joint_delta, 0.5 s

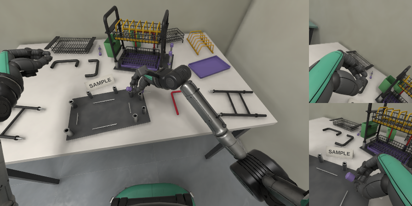R joints 31 14 -33 108 31 -64 36, 514 54 109, -2 54 -84, 96 24 13, 5, tips 15 37 124, 24 57 125, 6 58 125, -10 41 59, -20 38 54. L joints 0 13 16 143 9 -57 76, 505 298 269, 82 -43 -38, -52 -83 -19, 0, tips 16 -45 121, 24 -54 125, 6 -52 124, -9 -40 58, -21 -37 54. Torso joints 223. Base. Head -3 45. Camera 144 -4 504, 60 -4 -80, -5 -100 1

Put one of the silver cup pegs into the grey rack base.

R416481584507594621533495t502513496i499493498m500493497r500500500l501500500 Lt500497499i500501500m500502499r500500500l500500500
